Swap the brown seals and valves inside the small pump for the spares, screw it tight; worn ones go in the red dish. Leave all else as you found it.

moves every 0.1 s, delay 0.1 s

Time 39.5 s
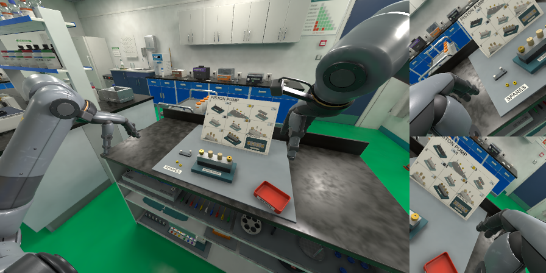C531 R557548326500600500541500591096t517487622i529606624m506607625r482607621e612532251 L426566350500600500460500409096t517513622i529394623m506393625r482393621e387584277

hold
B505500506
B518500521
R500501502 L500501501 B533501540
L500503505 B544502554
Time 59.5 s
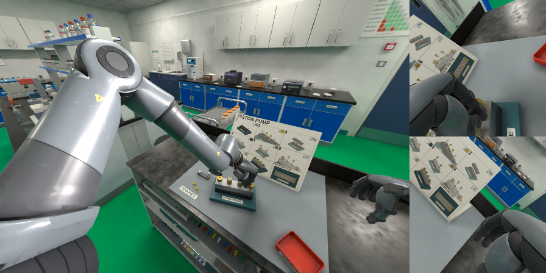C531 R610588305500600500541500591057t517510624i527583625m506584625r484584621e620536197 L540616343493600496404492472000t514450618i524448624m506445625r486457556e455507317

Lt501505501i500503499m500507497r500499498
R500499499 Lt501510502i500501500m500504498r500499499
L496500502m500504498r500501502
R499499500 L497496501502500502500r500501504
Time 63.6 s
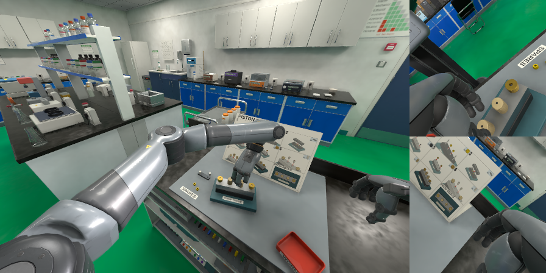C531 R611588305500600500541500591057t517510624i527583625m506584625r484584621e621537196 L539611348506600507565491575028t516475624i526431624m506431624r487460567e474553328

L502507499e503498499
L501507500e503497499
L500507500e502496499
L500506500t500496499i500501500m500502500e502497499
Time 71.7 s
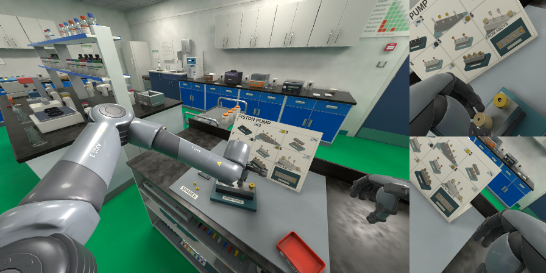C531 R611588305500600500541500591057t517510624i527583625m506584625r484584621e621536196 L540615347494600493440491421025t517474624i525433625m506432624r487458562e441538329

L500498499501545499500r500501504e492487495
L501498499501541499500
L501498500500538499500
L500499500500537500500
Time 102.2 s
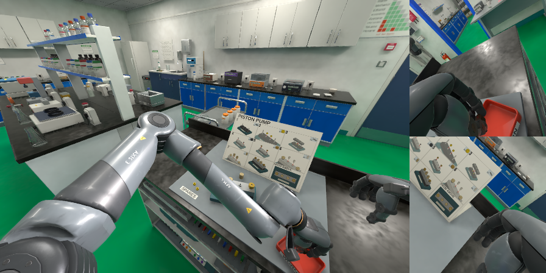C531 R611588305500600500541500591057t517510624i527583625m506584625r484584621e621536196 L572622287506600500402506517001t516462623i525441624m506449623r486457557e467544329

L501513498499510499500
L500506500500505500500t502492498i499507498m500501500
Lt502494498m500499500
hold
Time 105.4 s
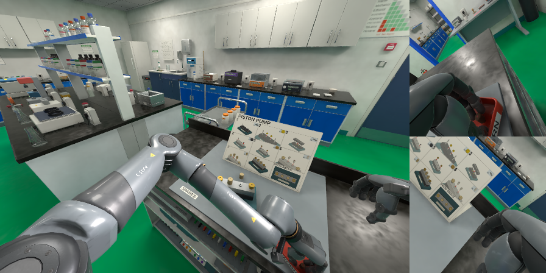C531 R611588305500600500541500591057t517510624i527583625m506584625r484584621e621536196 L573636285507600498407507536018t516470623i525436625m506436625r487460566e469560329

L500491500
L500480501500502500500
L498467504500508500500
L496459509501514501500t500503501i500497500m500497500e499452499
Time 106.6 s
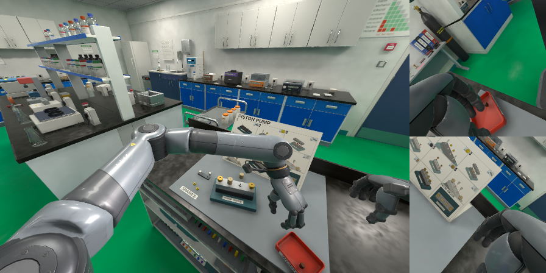C531 R611588305500600500541500591057t517510624i527583625m506584625r484584621e621536196 L557607309502600500466501594028t516475624i526431625m506431625r487460566e462552331

Re500500500 L465493548503540501500e512493498
L465496548503540501500e512491498
L464497549504541501500e508495498
L465501548505541500500e506490499
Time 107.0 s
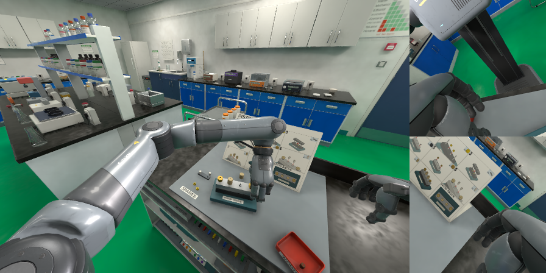C531 R611588305500600500541500591057t517510624i527583625m506584625r484584621e621536196 L543604330503600503525496597028t516475624i526431625m506431625r487460566e466550330

L467504547504540499500e503477497
L472506540504536500500e503473496
L479508530504530500500e500481497
L487510519502520500500e500494499
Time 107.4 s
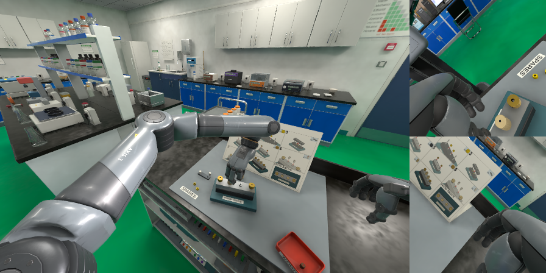C531 R611588305500600500541500591057t517510624i527583625m506584625r484584621e621536196 L531606348507600505573492568028t516475624i526431625m506431625r487460566e467542329

L493511509501510500500
L497509503
hold
hold
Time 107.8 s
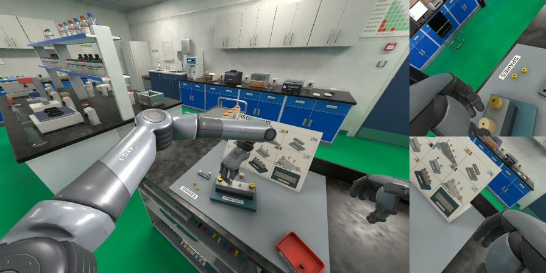C531 R611588305500600500541500591057t517510624i527583625m506584625r484584621e621536196 L528610352508600505582491557028t516475624i526431625m506431625r487460566e467541329

hold
L500502498500501501500
L500504497
L500507498
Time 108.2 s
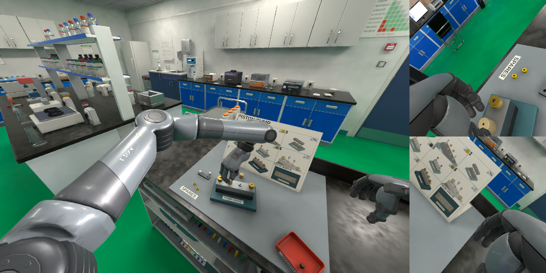C531 R611587305500600500541500591057t517510624i527583625m506584625r484584621e621536196 L528611352507600505582492556028t516475624i526431625m506431625r487460566e467542329

L499509500
L499510500501500500500
L500509500t500494500i500504500m500503500
L500507500t500492500i499506500m500506500
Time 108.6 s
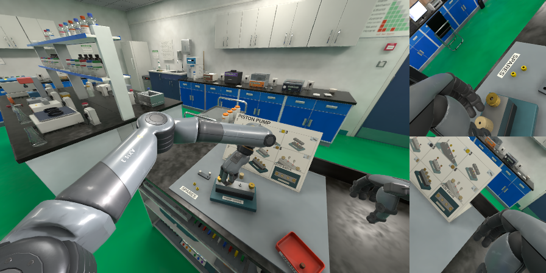C531 R611588305500600500541500591057t517510624i527583625m506584625r484584621e621536196 L528614351507600505582491556028t516475624i526431625m506431625r487460566e467543329

L500505500t500492500i499506500
L499503500t501499500i499506500m500506500
Lt501499499i499506500m500506500
Li499507500m500506500
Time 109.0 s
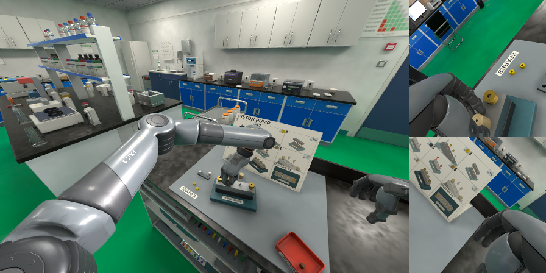C531 R611588305500600500541500591057t517510624i527583625m506584625r484584621e621536196 L528616351507600506582491556017t516472625i525438625m506438625r487460566e467545329

Lt501484496i500505498m500504498
Lt504463485i499514493m500513492r500500498
Lt509447469i498523487m500521486r500500497
L499500500500499500500t511445464i498526486m500524485r500500497
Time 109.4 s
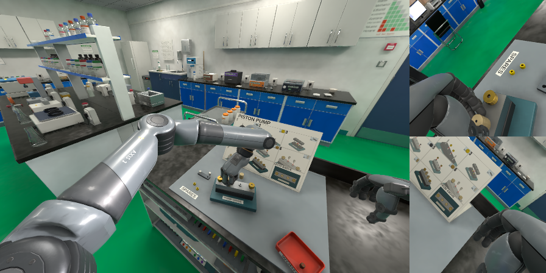C531 R611588305500600500541500591057t517510624i527583625m506584625r484584621e621536196 L528616351507600505582491556013t515470624i525441624m506440624r487460565e467545329

L499499500500497500500t511447465m500525485r500500497
L499499500500494500500r500500497
L499499499500490500500r500500497
L499499499500487500500r500500497
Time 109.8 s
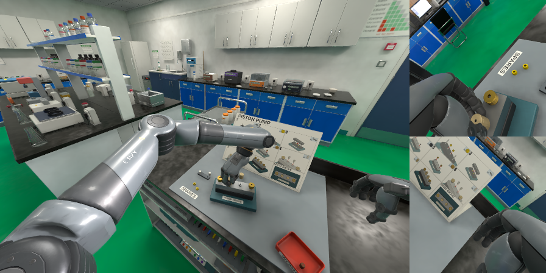C531 R611588305500600500541500591057t517510624i527583625m506584625r484584621e621536196 L528616352506600505578492562012t513468623i525442624m506439624r487460561e468545329

L499499498501486499500e497496501
L500499498501486499500t516448466m500527484r500499498
L500499498500487499500
L500499498500486499500
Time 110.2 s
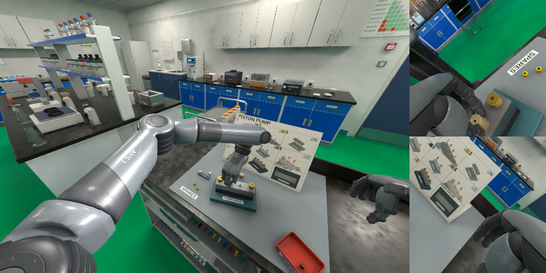C531 R611588305500600500541500591057t517510624i527583625m506584625r484584621e621536196 L528617352505600507564492576011t509468623i524443623m506438624r487459558e467545329

L501499498501486499500t518447465i498523488r500499499
L501499498501486500500
L502498497500486500500
L502498498500487499500
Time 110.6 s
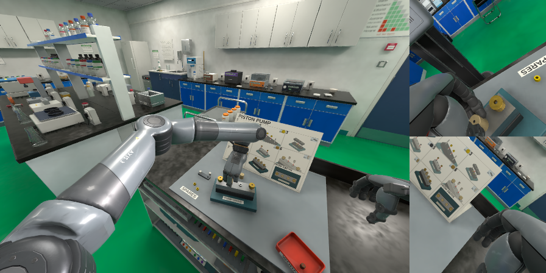C531 R611588305500600500541500591057t517510624i527583625m506584625r484584621e621536196 L528617351503600508547492588010t509468623i524445623m506438624r487458557e465546330

L502498498501491499500t520447465i498521489m500528483r500499499
L502498498501496499500
hold
hold
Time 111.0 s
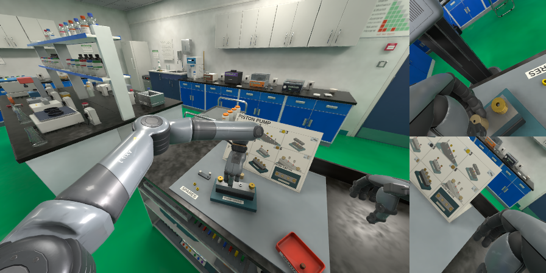C531 R611588305500600500541500591057t517510624i527583625m506584625r484584621e621536196 L528617351502600508538492592010t512468623i524444623m506438624r486457556e464546330

L502498498501496499500
L503498497501492499500
L503498497500490499500e496496500
L503498497500489500500t512448464i498525487
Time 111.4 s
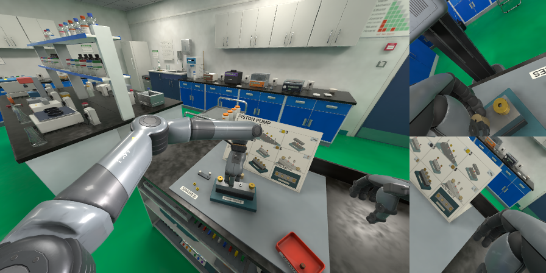C531 R611588305500600500541500591057t517510624i527583625m506584625r484584621e621536196 L528617351502600508531491595011t520468624i524442624m506440624r486457556e463546330

L502498498501488500500
L502497498501489500500t504450466i498527486m500525484
L501497498500493500500t500453470i498526487m500522486
Lt498453470
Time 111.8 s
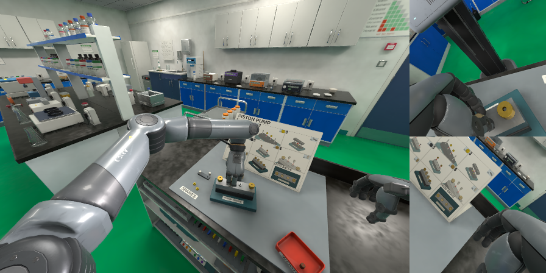C531 R611588305500600500541500591057t517510624i527583625m506584625r484584621e621536196 L529617350501600508516492598007t528465623i525441624m506443624r486457556e461545330

Lt499451467i498527486m500522485
Lt498451467
Lt499461479i498521490m500518489
L499496500t498485495i499507497m500506497
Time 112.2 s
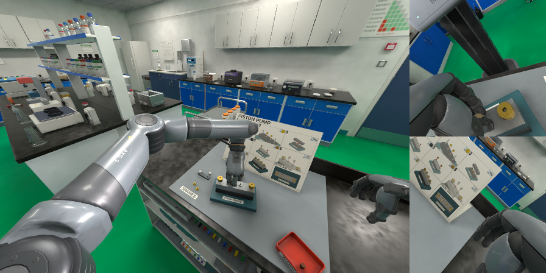C531 R611588305500600500541500591057t517510624i527583625m506584625r484584621e621536196 L529617350501600508514492599008t527466623i525441624m506442624r486457556e460545330

L498496500t501500500i500499500m500499500
Lt500501500i500499500m500499500
L499497500501500500500t500501500i500499500m500498500
Lt500502500i500498500m500498500
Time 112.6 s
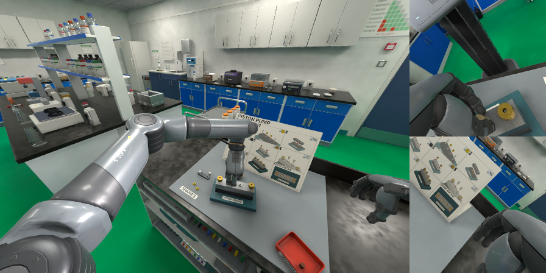C531 R611588305500600500541500591057t517510624i527583625m506584625r484584621e621536196 L528616351501600508515492599012t528468623i525439624m506440624r486457556e460545331

Lt498506500i501495500m500495500r500501502
Lt489498500i500502500m500499500r500503511
Lt489496500i500504500
Lm500499500r500501507
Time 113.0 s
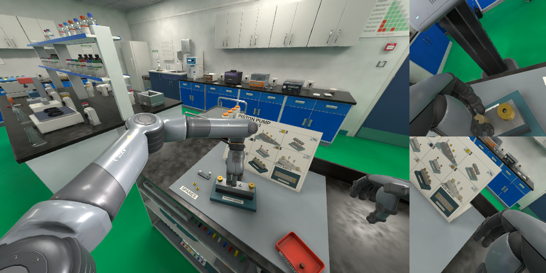C531 R611588305500600500541500591057t517510624i527583625m506584625r484584621e621536196 L528616351501600509515491599017t521470624i525438625m506437624r487460563e460545330

Lt498498499i500501500m500501500
Lt500491498i500503499m500504499r500500499
Lt502484495i500506498m500507498r500500497
Lt502479493i499508497m500508497
Lr500500497
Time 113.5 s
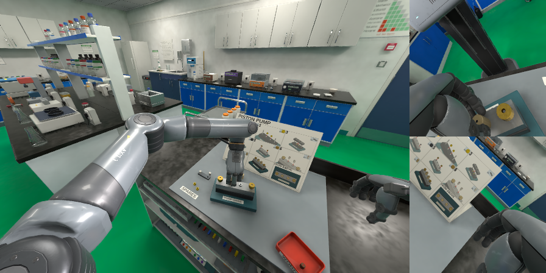C531 R611588305500600500541500591057t517510624i527583625m506584625r484584621e621536196 L528616351501600509514491599015t518470624i525439625m506438624r487460566e460545330

Li499508498m500508497r500500497
Lt502481494r500500497
Li499508497r500500497
Lr500500497
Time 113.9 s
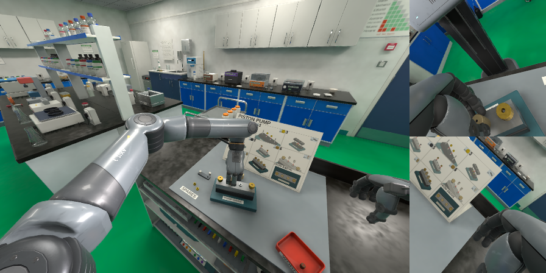C531 R611588305500600500541500591057t517510624i527583625m506584625r484584621e621536196 L528616351501600509515491599013t518469624i525440625m506438624r487460561e460545330

hold
L500500499500498500500t502479493i499508497r500499498
L501500499500486500500t503478492i499509497m500508496
L501500498500471500500m500509496r500499499e482493500
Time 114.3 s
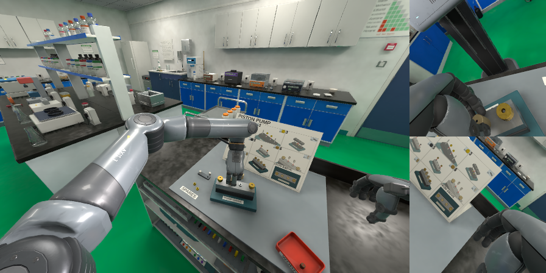C531 R611588305500600500541500591057t517510624i527583625m506584625r484584621e621536196 L528616351501600509513491599013t519469624i525440624m506439624r487460558e459545330

L502500498500458499500r500499499
L502499499500449499500
L502499499500445499500e461485494
L502499500500444499500
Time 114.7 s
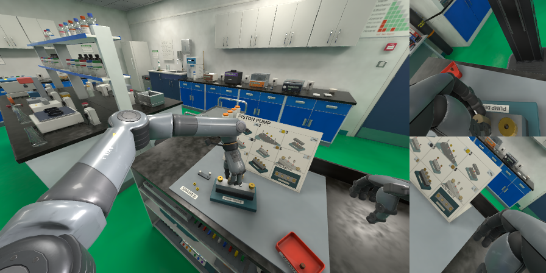C531 R611588305500600500541500591057t517510624i527583625m506584625r484584621e621536196 L529616350496600509457490590012t520468624i525440624m506439624r487458557e448542330

L502499500499447499500e471476489
L502498501499450499500
L503498501500458499500
L503498500500466498500e498472489
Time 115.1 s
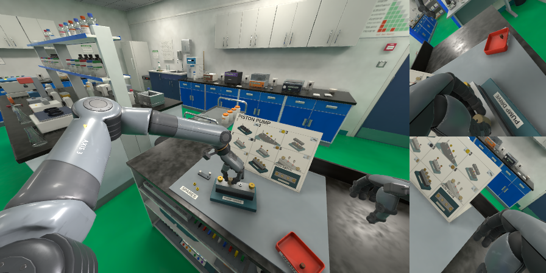C531 R611588305500600500541500591057t517510624i527583625m506584625r484584621e621536196 L529616350490600503405490530012t520468624i525440624m506439624r487458557e435532326

L503498501500470499500
L503497501500472500500
L503497500500473500500e506483494
L502498500500474499500e492504500
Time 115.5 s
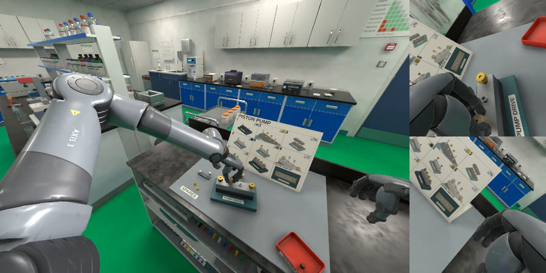C531 R611587305500600500541500591057t517510624i527583625m506584625r484584621e621536196 L529616350490600499402490483012t520468624i525440624m506439624r487458557e437519321

L501499500500474499500e485520505
L501499501500473500500e485526507
L500500501500464501500e492526508
L499500502500453501500
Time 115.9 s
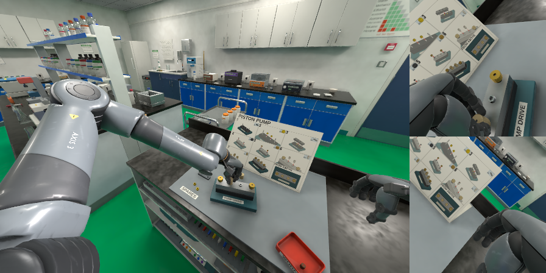C531 R611588305500600500541500591057t517510624i527583625m506584625r484584621e622536196 L530616349492600495416491446012t520468623i525441624m506438624r487458557e432525322

L499500502500446500500
L499500502500444500500e531502509
L498500502500444500500
L497500502499443501500e540500506
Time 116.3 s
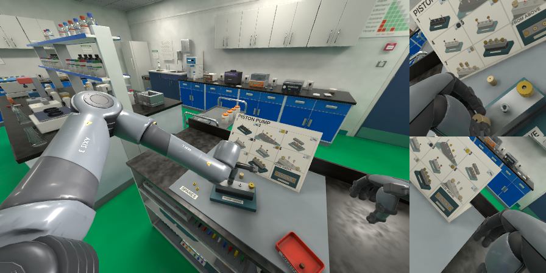C531 R611588305500600500541500591057t517510624i527583625m506584625r484584621e621536196 L529616350498600492467492406012t520467623i525440624m506438624r487458557e439529326

L497500502499444501500
L497500501500444501500t500481494i499509497m500509497r500499499
L496500501500451501500t500491498i500504499m500504499e530507502
R498499501 L496500501499463500500t500500499i500499500m500499500r500501500e521504500
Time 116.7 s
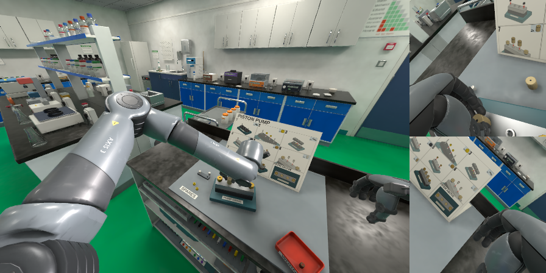C531 R611588305500600500541500591057t517510624i527583625m506584625r484584621e621536196 L529615351505600494557492419012t521468624i525440624m506439624r487458557e455531328

L497500500499478500500t500500499m500498500r500501501
Lt500500499i500497500m500497500
R499499499 Lt500500499i500497500m500496500
L499500500t500501500i500496500m500494501
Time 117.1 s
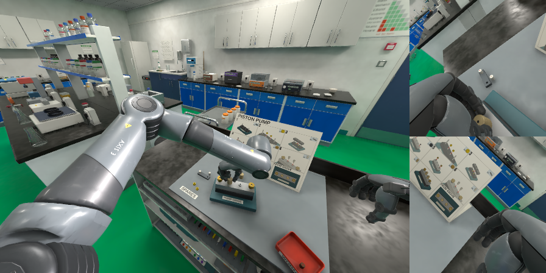C531 R610587305500600500541500591057t517510624i527583625m506584625r484584621e621536196 L528615352507600495583492445017t520472624i525438624m506438624r487458557e461532328

Lt498502500i500495500m500492501r500501504
R500500500 L500500501500506500500t497502500m500491501r500501505
L501500501500519500500t497502500i500497500m500491501r500501506
L501500501500534499500t498501500m500492502r500500505
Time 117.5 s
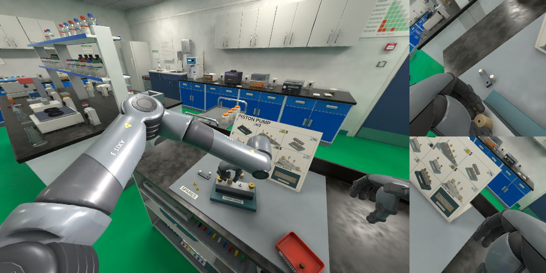C531 R611587305500600500541500591057t517510624i527583625m506584625r484584621e621536196 L528615351506600495581492443024t519474624i525433624m506434623r487459560e461532328

L501499501501547499500t499500500m500493502r500500504e470492499
L501498501501554499500
L502497499500556500500m500501500e460493495
L502497498500557500500m500505500r500500501
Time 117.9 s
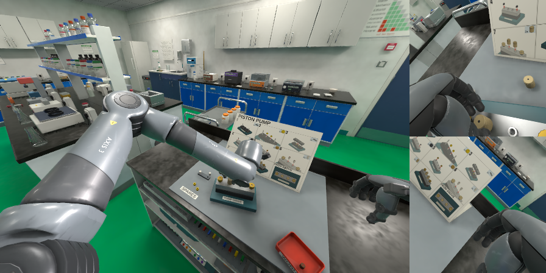C531 R611588305500600500541500591057t517510624i527583625m506584625r484584621e621536196 L529615351502600492532492406029t517475624i525432624m506426625r487459566e450530328

L503497497501558499500e460499492
L501499498501557499500
L501499498500555499500
L501499498501552499500e485493492
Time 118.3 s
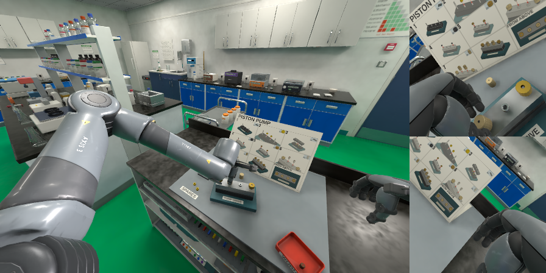C531 R611588305500600500541500591057t517510624i527583625m506584625r484584621e621536196 L530614350495600492452491413027t517475624i525432624m506431625r487460567e434529325

L501498499501545499500
L501497499501537499500e503487496
L501498500501533499500
L500499500501533500500e501509504
